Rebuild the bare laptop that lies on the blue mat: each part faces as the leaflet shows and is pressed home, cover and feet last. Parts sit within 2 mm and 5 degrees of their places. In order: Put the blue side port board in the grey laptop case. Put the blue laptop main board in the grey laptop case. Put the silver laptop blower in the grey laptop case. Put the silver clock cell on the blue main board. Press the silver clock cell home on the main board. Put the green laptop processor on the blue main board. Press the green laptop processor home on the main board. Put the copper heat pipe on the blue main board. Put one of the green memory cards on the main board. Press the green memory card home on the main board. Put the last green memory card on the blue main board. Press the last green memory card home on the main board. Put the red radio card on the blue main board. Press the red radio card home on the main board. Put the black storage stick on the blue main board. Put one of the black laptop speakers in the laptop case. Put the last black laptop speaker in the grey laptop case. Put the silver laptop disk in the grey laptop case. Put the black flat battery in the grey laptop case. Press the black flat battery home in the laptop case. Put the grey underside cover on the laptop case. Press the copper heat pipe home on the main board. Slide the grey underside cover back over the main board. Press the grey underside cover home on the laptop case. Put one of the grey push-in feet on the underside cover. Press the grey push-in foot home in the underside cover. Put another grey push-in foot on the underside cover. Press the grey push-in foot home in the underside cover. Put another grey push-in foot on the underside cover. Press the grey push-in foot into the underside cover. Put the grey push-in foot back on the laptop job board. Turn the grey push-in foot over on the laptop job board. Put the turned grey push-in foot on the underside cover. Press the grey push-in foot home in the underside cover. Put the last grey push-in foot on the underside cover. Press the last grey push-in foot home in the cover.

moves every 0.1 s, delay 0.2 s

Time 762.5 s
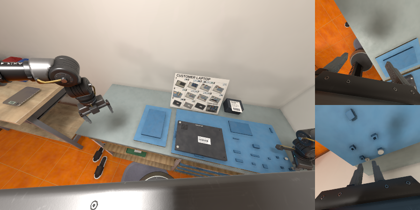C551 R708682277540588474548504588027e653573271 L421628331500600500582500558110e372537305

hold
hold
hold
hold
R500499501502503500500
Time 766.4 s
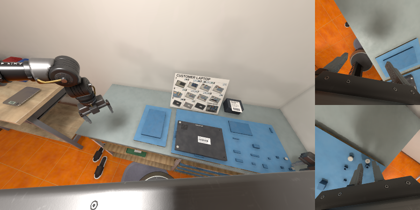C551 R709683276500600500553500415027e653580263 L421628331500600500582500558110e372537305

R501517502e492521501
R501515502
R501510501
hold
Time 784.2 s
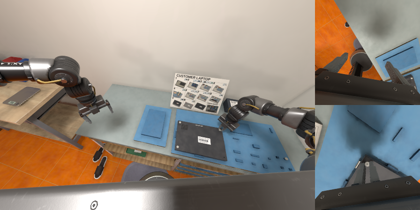C551 R617681337500600500553500415005e640582292 L421628331500600500582500558110e372537305

R500504501
R500507501
R500509501
R500509501
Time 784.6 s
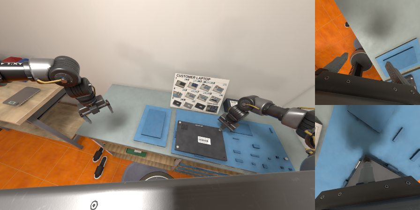C551 R617681337500600500553500415000e640582292 L421628331500600500582500558110e372537305

R500512501
R500514501
R500516501
hold
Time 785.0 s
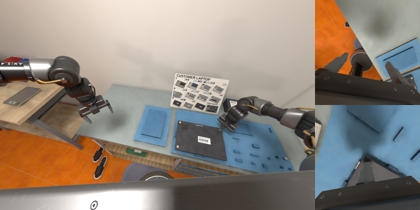C551 R618682338500600500553500415000e640583293 L421628331501600500582499558110e372537306

hold
R500509501e504497497
R500503501499499501515
R500495501
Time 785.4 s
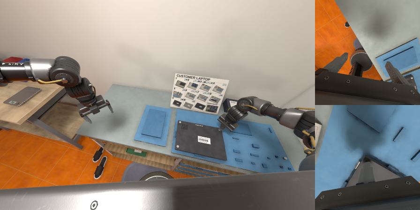C551 R618682339501600501553500415000e640583294 L421628332501600500582499558110e373538307

R499487501500500500526
R499484501
R499486500
R500493500
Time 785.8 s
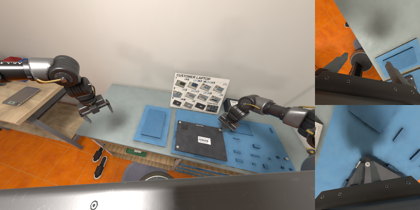C551 R617679337500600500553500415024e640580292 L421627331500600500582500558110e371537304

hold
hold
hold
hold
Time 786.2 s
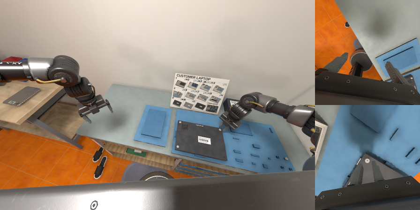C551 R617675338500600500553500415026e641578292 L421627331500600500582500558110e372537305

hold
hold
hold
hold
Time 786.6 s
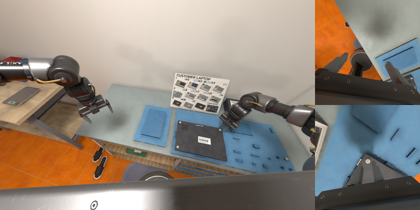C551 R617675337500600500553500415026e641578292 L421627331500600500582500558110e372537304

R500501501
hold
R500499501
R500499501
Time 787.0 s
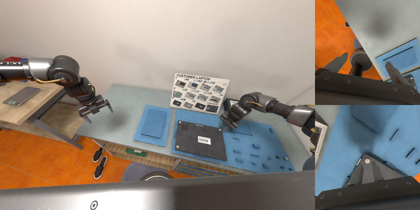C551 R617675337500600500553500415026e641578292 L421627331500600500582500558110e372537305

R500500501499500500500
hold
R500503501
R500504501
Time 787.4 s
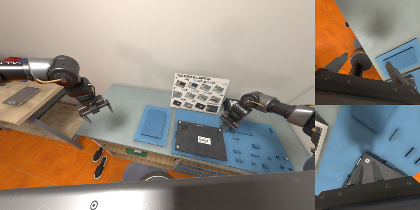C551 R617674337500600500553500415026e641578292 L421627331500600500582500558110e372537305

R500505501
R500506501
R500506501
R500505501
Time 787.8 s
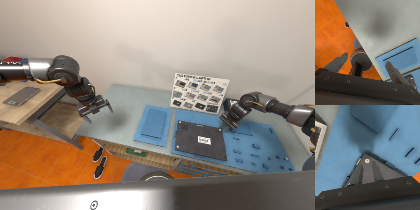C551 R617675337500600499553499415026e641578292 L421627331500600500582500558110e372537305

R500504501
hold
R500503501
hold
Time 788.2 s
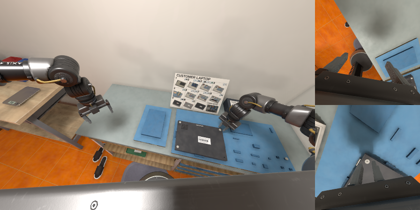C551 R617676337500600499553499415026e641579292 L421627331500600500582500558110e372537305

hold
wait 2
R501508501
R501514502501500500496
R500517502
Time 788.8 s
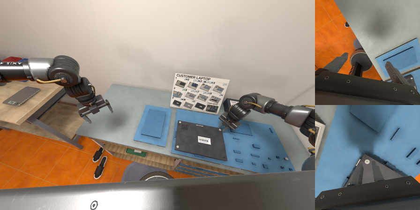C551 R617677337500600499553499415026e641579292 L421627331500600500582500558110e372537305

R500515502
R500510501
hold
hold
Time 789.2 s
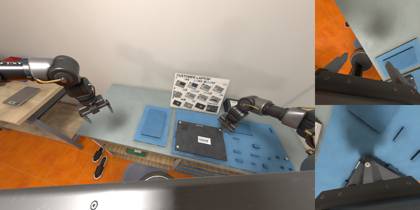C551 R617682337500600500553500415022e639582292 L421627331500600500582500558110e372537305

R500501501500500500495
hold
R500502502500500500496
hold
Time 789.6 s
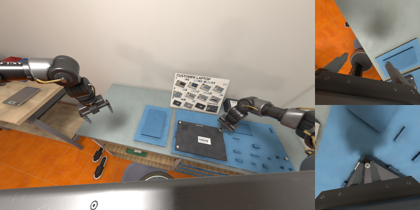C551 R617683337500600500553500415017e639582292 L421627331500600500582500558110e372537305

hold
hold
R500497501500500500497
R500491501
R500486501
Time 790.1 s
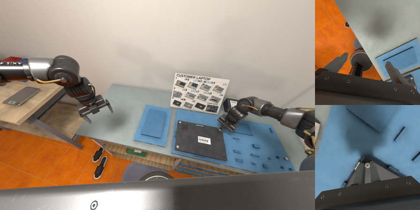C551 R617683337500600500553500415015e639582293 L421627331500600500582500558110e372537305

R500485501499500500500
R500489502
R500495502
R500500501
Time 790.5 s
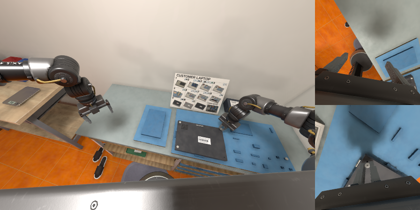C551 R617678337500600500553500415015e641580292 L421627331500600500582500558110e372537305

hold
R500503501
R500504501
R500505501
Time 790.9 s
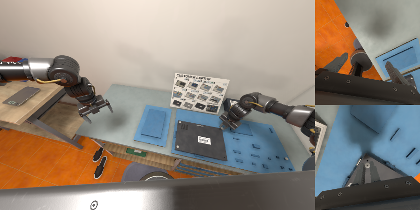C551 R617676337500600500553500415015e641579292 L421627331500600500582500558110e372537305

R500506501
R500506501
R500506502
R500504502
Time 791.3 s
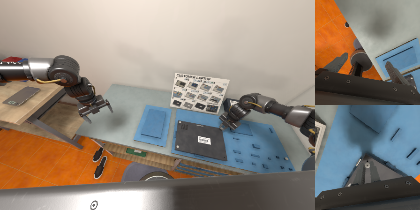C551 R617677337500600500553500415015e641579292 L421627331500600500582500558110e372537305

R500503501
R500502501
hold
hold
hold
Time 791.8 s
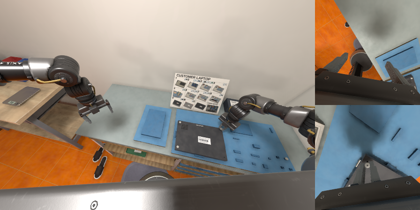C551 R617678337500600500553500415015e640580292 L421627331500600500582500558110e372537305

hold
R500506501
R499510501
R499512501
R499511501
R500509501
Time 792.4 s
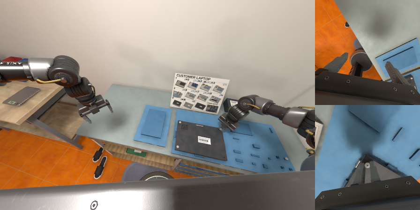C551 R617680337500600500553500415015e640581292 L421627331500600500582500558110e372537305

R500507501500500500506
R500505501
hold
hold
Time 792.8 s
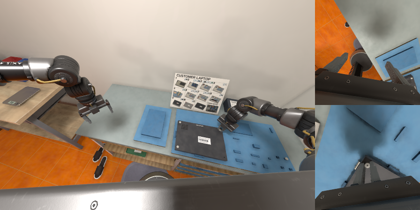C551 R617683337500600500553500415015e639583293 L421627331500600500582500558110e372537305

R501501502
R501497502
R500494502
R500494501
